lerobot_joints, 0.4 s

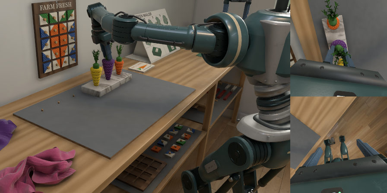R joints 130 35 -100 101 -56 97 -115, 396 -130 1143, 0 0 -100, 0 -100 0, 110. L joints 95 64 -93 65 -73 88 -76, 518 457 957, 7 -27 -96, -98 -22 -1, 26. Torso joints 361. Base. Camera -727 862 1366, 82 -40 -42, -41 -91 6
{"right_j1.pos": 129.6, "right_j2.pos": 35.3, "right_j3.pos": -99.9, "right_j4.pos": 101.0, "right_j5.pos": -55.9, "right_j6.pos": 97.3, "right_j7.pos": -114.9, "right_grip.pos": 100, "left_j1.pos": 94.8, "left_j2.pos": 63.9, "left_j3.pos": -93.3, "left_j4.pos": 65.1, "left_j5.pos": -73.0, "left_j6.pos": 87.7, "left_j7.pos": -76.5, "left_grip.pos": 24, "t1.pos": 360.7, "forward.pos": 0.0, "left.pos": 0.0, "turn_left.pos": 0.0}

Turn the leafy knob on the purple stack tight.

{"right_j1.pos": 129.6, "right_j2.pos": 35.3, "right_j3.pos": -99.9, "right_j4.pos": 101.0, "right_j5.pos": -55.9, "right_j6.pos": 97.3, "right_j7.pos": -114.9, "right_grip.pos": 100, "left_j1.pos": 95.6, "left_j2.pos": 51.1, "left_j3.pos": -96.8, "left_j4.pos": 47.8, "left_j5.pos": -74.6, "left_j6.pos": 101.3, "left_j7.pos": -134.9, "left_grip.pos": 0, "t1.pos": 360.6, "forward.pos": 0.1, "left.pos": -0.1, "turn_left.pos": 0.0}
